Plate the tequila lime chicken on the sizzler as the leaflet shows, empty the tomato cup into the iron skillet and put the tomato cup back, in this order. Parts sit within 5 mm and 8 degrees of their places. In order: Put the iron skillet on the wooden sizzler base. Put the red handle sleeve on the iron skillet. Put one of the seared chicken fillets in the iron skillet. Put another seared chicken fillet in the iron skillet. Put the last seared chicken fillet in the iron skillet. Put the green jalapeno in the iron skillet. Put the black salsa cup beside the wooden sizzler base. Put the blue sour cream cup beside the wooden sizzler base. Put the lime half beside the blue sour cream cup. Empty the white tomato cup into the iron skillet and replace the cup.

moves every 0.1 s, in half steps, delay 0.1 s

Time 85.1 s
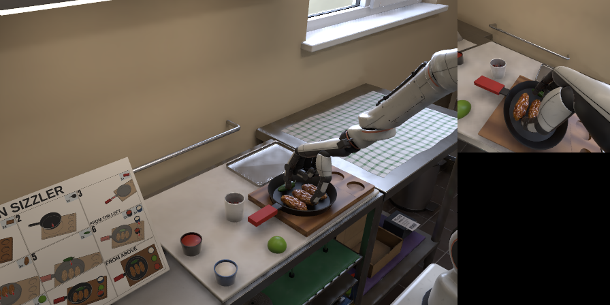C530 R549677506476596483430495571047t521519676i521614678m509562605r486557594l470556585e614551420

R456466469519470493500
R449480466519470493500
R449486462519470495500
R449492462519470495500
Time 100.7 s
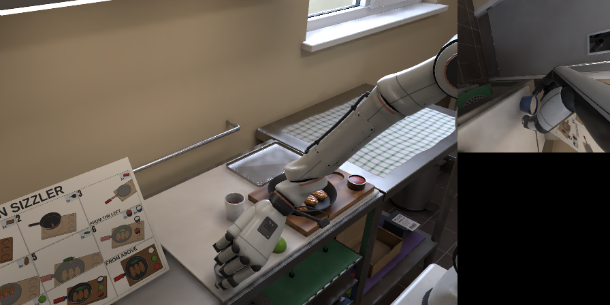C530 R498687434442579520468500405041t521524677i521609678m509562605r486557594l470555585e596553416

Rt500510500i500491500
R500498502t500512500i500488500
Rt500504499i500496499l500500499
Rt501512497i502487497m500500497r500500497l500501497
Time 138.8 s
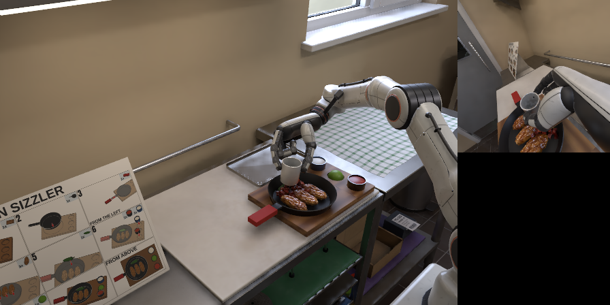C530 R540665517492558419400495506030t522532676i522602678m509564589r485561580l469560572e602597476

R414492452505500493500
R421498455505500493500
R441498466505500495500
R468496481
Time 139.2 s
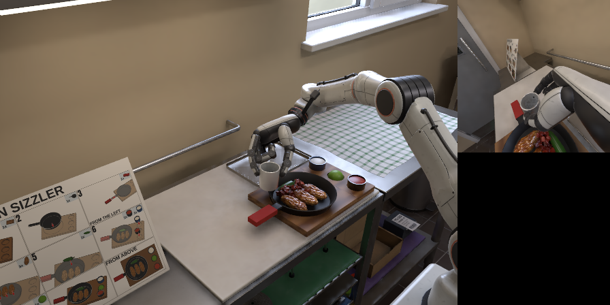C530 R524665508496561421400500506030t522532676i522602678m509564589r485561580l469560572e594592470

hold
R502498500
hold
R497498496
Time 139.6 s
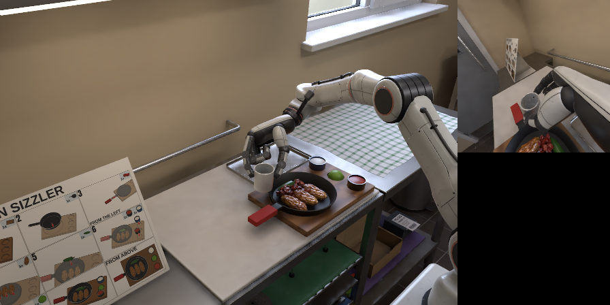C530 R522665508495562421400500506030t522532676i522602678m509564589r485561580l469560572e594591470

R480498489
R459496477
R443498467
R437502462500502500500
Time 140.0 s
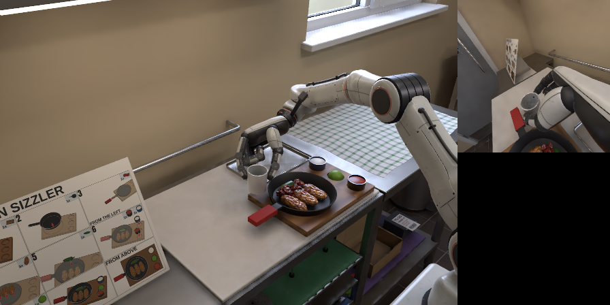C530 R514665504495561421400500506030t522532676i522602678m509564589r485561580l469560572e590590468

R437518462
R445536463
R463552472
R483556483498502502500
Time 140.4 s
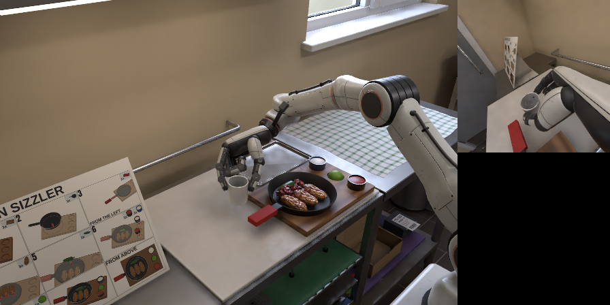C530 R502672496495561421400500506030t522532676i522602678m509564589r485561580l469560572e584592466

R495548493
R500538498
R502524500
R504512499
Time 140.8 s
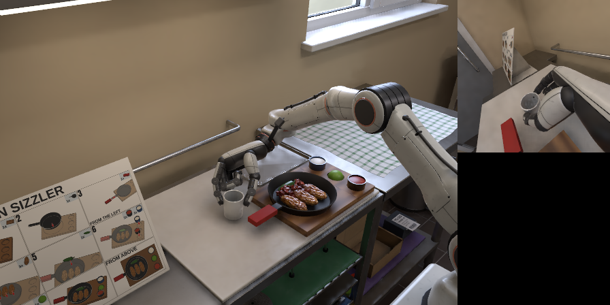C530 R501681495494560420400500507030t522532676i522602678m509564589r485561580l469560572e583596468

hold
hold
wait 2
R502500498t502524495i503477495
R502502498t501508499i501492499
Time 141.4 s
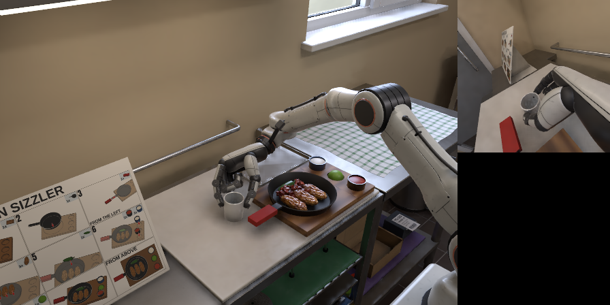C530 R501682495494561421400500507031t522531676i522603678m509564589r485561580l469560572e583596468

Rt500499500i500501500
Rt500499500
Rt500499500i500501500
Rt500498500i500502500
Rt500493500i500505500m500499503r500499502l500499502
Rt499492500i499507500m500499508r500500505l500500504
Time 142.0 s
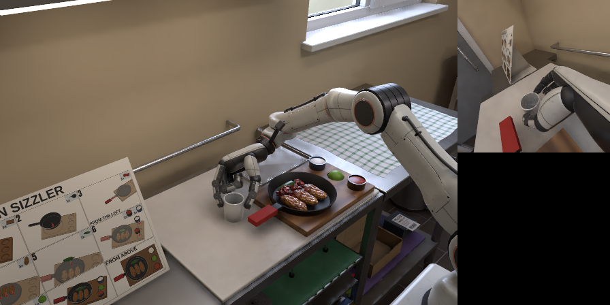C530 R501682495494561421400500507036t522528677i522606678m509564589r485561580l469559573e583597468

Rt499495500i499504500m500499508r500498505l500499505
R500496500t500499500i499500500m499500509r501495506l502497508
R500488500t500495500i500505500m499499508r501497506l502497505
R502478500t500490500i500511500m500499506r500498505l501498504
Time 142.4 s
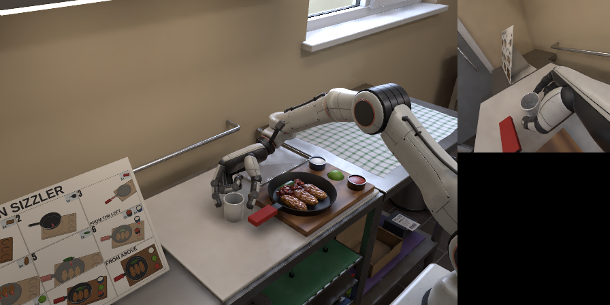C530 R501682495494561421400500507044t521522677i521611678m509563600r486556587l469556581e583596468

R502456498t500489500i501511500l500500503
R502434498i500506500m500500501r500500503
R499414494m500500501r500501502l501500501
R493406485r500501502
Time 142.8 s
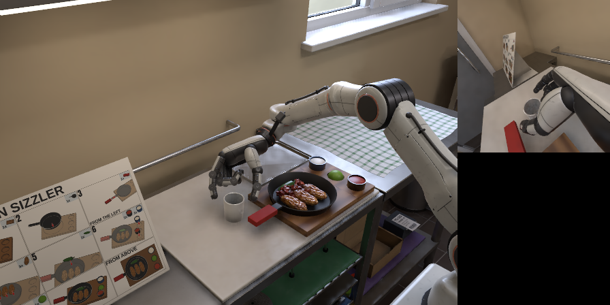C530 R501671495494561421400499507061t521510677i521623678m509562605r486556592l469556584e584590465

R477414461
R460434436
R452452421
R449460420
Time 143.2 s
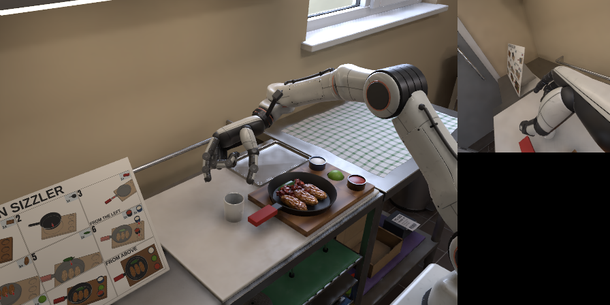C530 R495654485494561421400500507061t521510677i521623678m509562605r486557593l470556584e584579455

R458468432
R469478449
R485486470
R496494489
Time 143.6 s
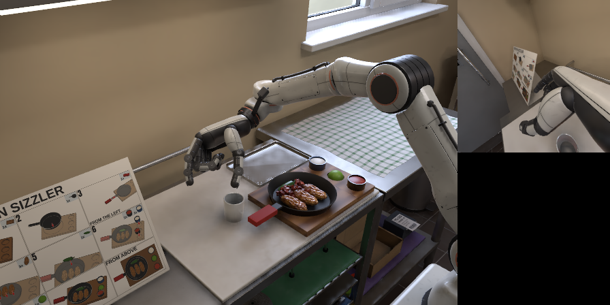C530 R486649472495561421400500507061t521510677i521623678m509562605r486557593l470556584e582574448

hold
hold
hold
hold
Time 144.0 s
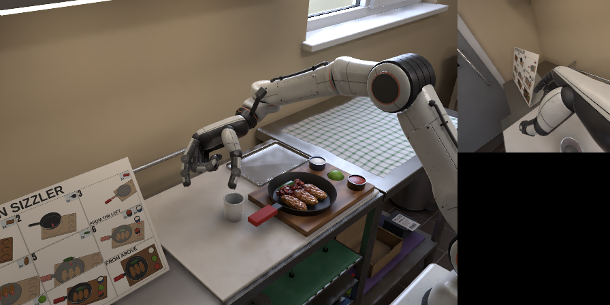C530 R486648472494561421400500507061t521510677i521623678m509562605r486557593l470556584e582574448

hold
R504498501
hold
hold
hold
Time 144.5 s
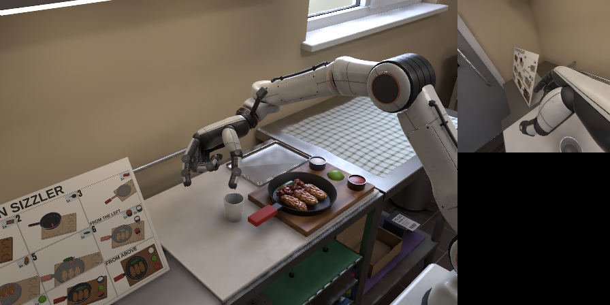C530 R486648472494561421400500507061t521510677i521623678m509562605r486557593l470556584e582574448

hold
hold
hold
hold
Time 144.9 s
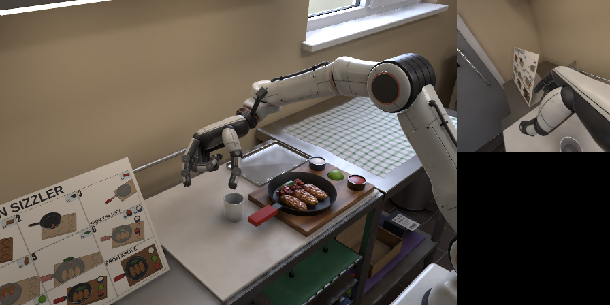C530 R486648472494561421400500507061t521510677i521623678m509562605r486557593l470556584e582574448

hold
hold
hold
hold
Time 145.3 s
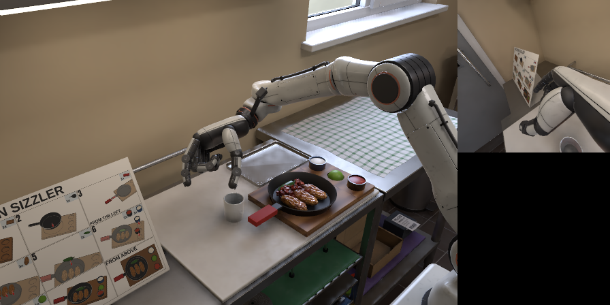C530 R486648472494561421400500507061t521510677i521623678m509562605r486557593l470556584e582574448

done
